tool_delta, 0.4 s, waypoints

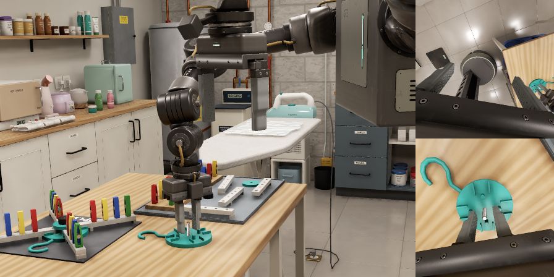R -60 434 1265, 0 100 -1, 83 1 56, 30. L 32 114 812, 0 100 0, -58 0 81, 110. Base. Camera 469, -1 17 98, 100 3 0

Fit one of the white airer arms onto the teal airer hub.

R506512466500500493500
